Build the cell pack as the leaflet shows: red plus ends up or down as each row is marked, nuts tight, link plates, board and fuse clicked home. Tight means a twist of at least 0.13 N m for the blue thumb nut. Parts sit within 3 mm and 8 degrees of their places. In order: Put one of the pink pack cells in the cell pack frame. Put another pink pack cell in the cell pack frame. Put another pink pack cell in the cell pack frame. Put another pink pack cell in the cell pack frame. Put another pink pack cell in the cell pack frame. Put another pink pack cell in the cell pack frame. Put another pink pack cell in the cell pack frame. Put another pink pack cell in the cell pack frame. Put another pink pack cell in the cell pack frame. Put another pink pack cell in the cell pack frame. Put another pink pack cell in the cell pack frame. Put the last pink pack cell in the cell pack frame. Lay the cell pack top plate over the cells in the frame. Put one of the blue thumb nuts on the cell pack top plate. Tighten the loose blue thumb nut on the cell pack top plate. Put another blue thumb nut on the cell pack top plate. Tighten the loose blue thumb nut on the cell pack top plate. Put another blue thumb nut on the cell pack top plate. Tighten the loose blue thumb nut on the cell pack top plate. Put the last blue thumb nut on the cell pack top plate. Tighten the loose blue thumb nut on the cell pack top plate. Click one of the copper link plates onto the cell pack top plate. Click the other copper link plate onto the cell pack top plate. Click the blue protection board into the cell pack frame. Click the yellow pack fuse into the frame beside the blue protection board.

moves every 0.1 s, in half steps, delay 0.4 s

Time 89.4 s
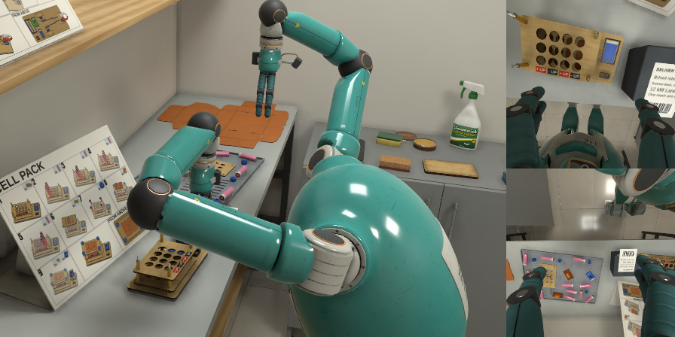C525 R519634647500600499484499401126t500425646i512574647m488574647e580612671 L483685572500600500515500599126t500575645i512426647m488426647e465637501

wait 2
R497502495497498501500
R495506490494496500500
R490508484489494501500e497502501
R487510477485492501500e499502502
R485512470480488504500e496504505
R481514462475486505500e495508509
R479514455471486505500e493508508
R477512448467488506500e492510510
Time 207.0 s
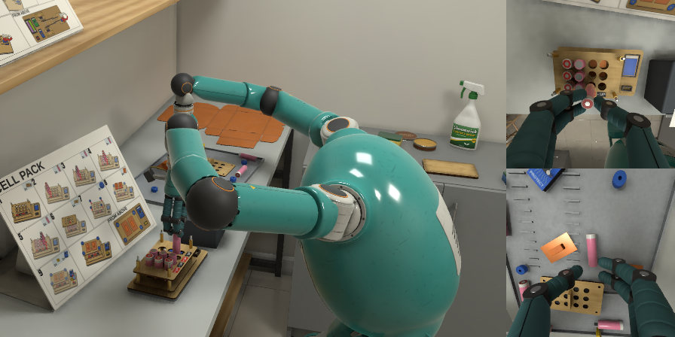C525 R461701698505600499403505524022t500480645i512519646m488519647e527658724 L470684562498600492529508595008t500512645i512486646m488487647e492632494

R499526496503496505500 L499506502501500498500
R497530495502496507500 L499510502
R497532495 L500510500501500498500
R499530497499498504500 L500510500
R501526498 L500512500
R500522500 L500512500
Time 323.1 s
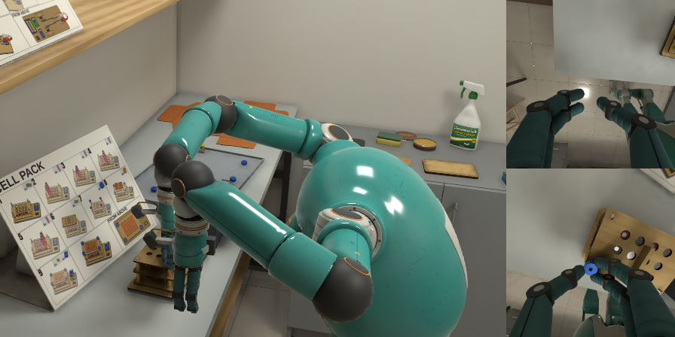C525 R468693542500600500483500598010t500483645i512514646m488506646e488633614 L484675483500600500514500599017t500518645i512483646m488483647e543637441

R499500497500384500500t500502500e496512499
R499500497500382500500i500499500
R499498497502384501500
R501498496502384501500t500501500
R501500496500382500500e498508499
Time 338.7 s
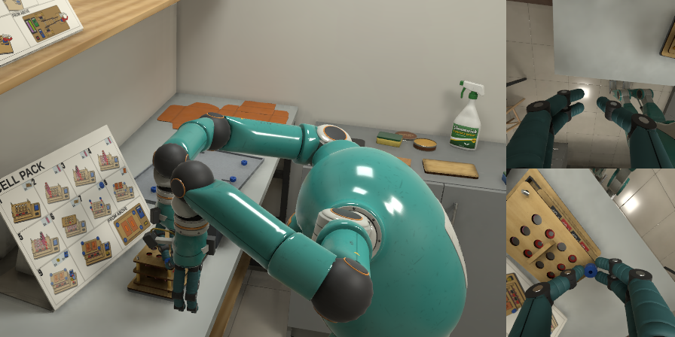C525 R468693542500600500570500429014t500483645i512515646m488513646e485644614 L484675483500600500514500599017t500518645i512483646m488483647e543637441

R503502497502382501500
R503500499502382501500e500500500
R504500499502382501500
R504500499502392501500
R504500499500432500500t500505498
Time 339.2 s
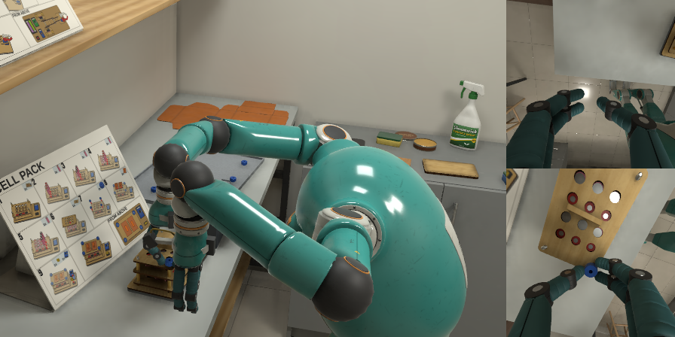C525 R467693542500600500595500530014t500483645i512515646m488513646e485646614 L484675483500600500514500599017t500518645i512483646m488483647e543637441

R502500501500474500500
hold
hold
R501502503501504498500t500501500i500497500m500501500
R501502503501506498500t500499501i500496501
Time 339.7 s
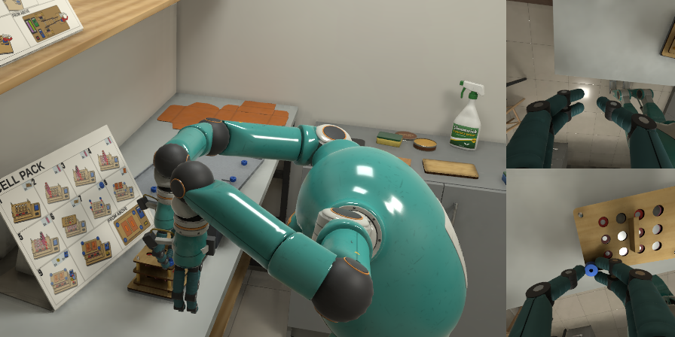C525 R467693542499600500541501591013t500484645i512515646m488513646e485647613 L484675483500600500514500599017t500518645i512483646m488483647e543637441

R502502501500508500500t500498501m500501501
R502504501500510500500t500509496i500495497m500494498
R502504501500516500500t500519491i500488494m500487495
R502502501500528500500t500526487i500483491m500481492
R502500501500562500500t500525487i500483492e501492503
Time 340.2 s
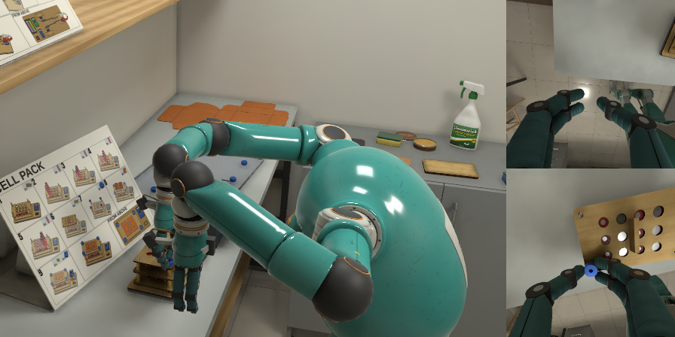C525 R467693542500600500542500591013t500483645i512513647m488513646e485648613 L484675483500600500514500599017t500518645i512483646m488483647e543637441

R502500501501594498500t500525487i500482491
R501500503499610497500m500487494
R501500503498612499500e499494502
R501500503498614499500i500482492
R504500501500614500500
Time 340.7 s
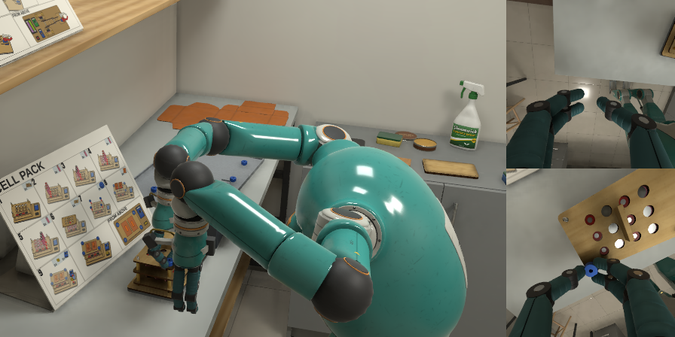C525 R467694542499600500572500570008t500485644i512512646m488508645e485647614 L484675482500600500514500599017t500518645i512483646m488483647e543637441

R504500501501614498500e503492499
R504500501499612497500
R504500501498614499500
R504500501498614499500e501492504
R504500499499612497500
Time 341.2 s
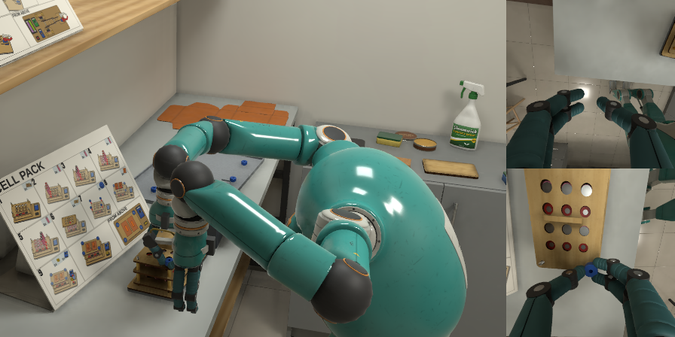C525 R467694542499600500596501474008t500485644i512511645m488508645e485646613 L484675483500600500514500599017t500518645i512483646m488483647e543637441

R506500500499614497500
R504500499498614499500e501490503
R505500497498610499500
R505500497498594499500
R505500497499576497500
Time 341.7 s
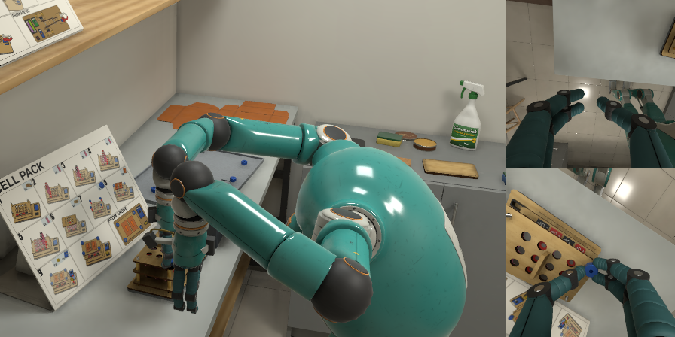C525 R467694542500600500525500403008t500485644i512511646m488509645e485644614 L484675483500600500514500599017t500518645i512483646m488483647e543637441

R503500497499568497500e502492501
R503500497500566500500
R503500497500566500500
R503500497500566500500
R503500497498568499500
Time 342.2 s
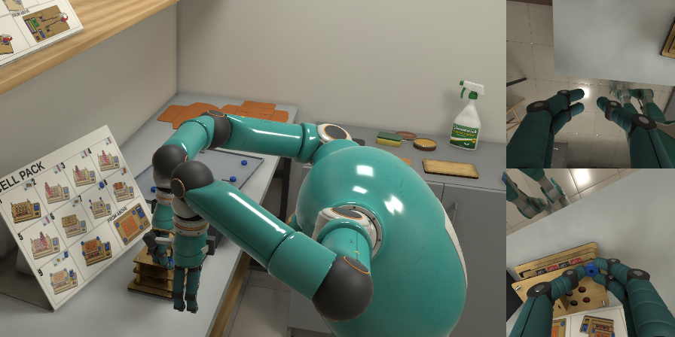C525 R467694543500600500442500418008t500486644i512512646m488509645e485643614 L484675483500600500514500599017t500518645i512483646m488483647e543637441

R501500496498568499500e502488501
R501500496498566499500
R501500496500566500500
R501500496500568500500
R501500496498568499500
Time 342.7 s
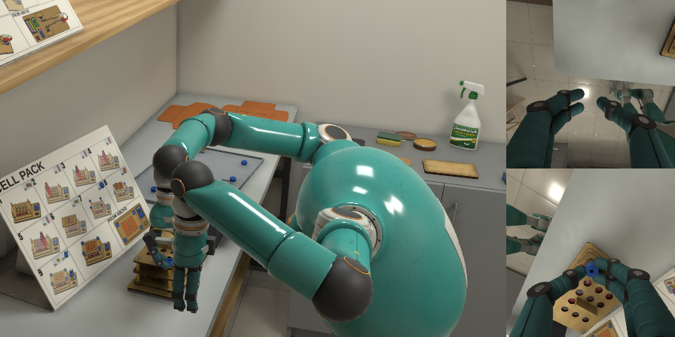C525 R467694543500600500406500467007t500486644i512512646m488509645e486641614 L484675483500600500514500599017t500518645i512483646m488483647e543637441

R501500498498566499500
R501500498500566500500e504488499
R501500498500566500500
R499500497498566499500
R498500499498566499500i500480490
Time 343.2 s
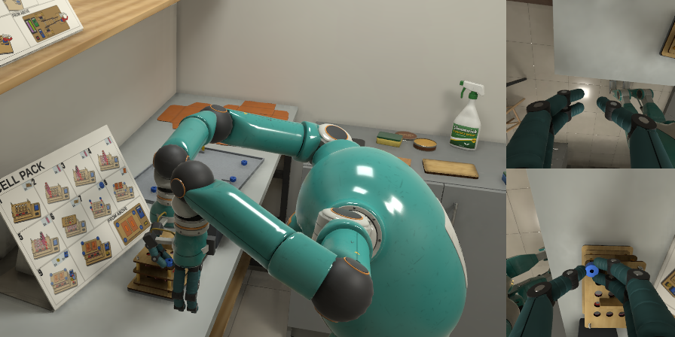C525 R468694542500600500404500528007t500486644i512512646m488509645e486639614 L484675483500600500514500599017t500518645i512483646m488483647e543637441

R500500500500566500500
R500500500500566500500e505484497
R500500500500564500500
R499500502498564499500
R499500502498562499500
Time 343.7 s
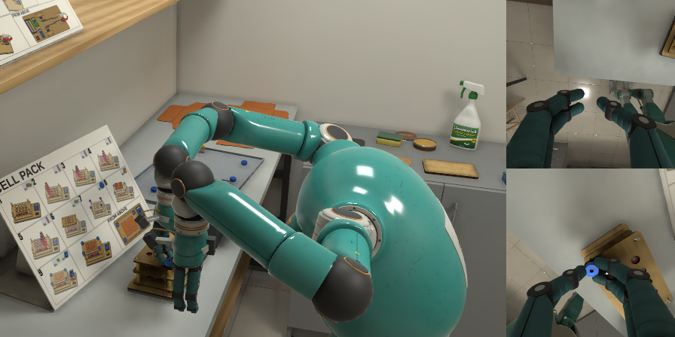C525 R468694542500600500438500578007t500486644i512512646m488509645e487637614 L484675483500600500514500599017t500518645i512483646m488483647e543637441

R499500502500540500500
hold
hold
Rt500518491i500485493m500489495
R501498503501496498500t500506497i500495498m500496498
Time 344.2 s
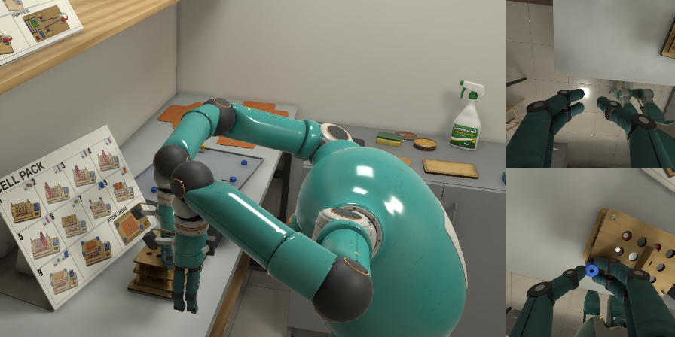C525 R468694542500600500491500600007t500486644i512512646m488509645e488634614 L484675482500600500514500599017t500518645i512483646m488483647e543637441

R501498503501494498500t500499500i500501500m500501500
R501498503500494500500t500498500i500502500m500502500
R501498503500492500500t500498500i500503500m500503500
R500498500500490500500
R500500500500480500500
R500500500500464500500
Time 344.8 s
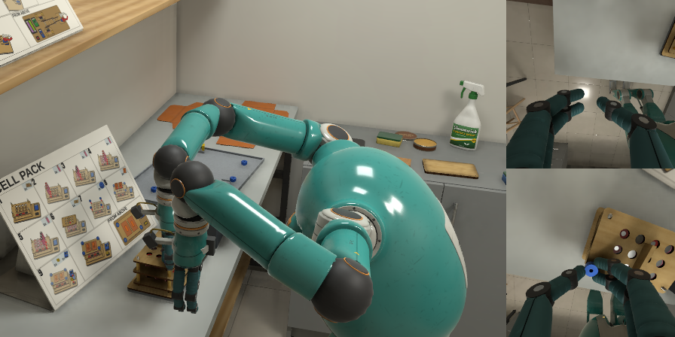C525 R468693542500600500492500600010t500484644i512513646m488510645e488634614 L484675483500600500514500599017t500518645i512483646m488483647e543637441

R500500500500434500500
R500500500500404500500e497508501
R500500500502392501500t500501500
R500500500501390503500t500502500
R500500500500390500500
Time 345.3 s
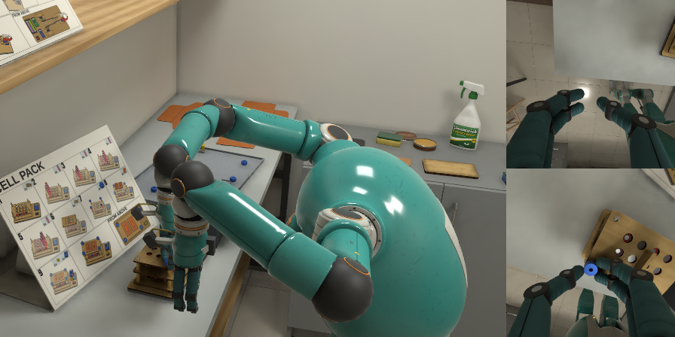C525 R468693542500600500475500597015t500482645i512516646m488512645e487635614 L484675483500600500514500599017t500518645i512483646m488483647e543637441

R500500500500388500500e496510499
R499500497502388501500
R501500498502390501500
R500502500500390500500t500501499e497506501
R500500500500398500500
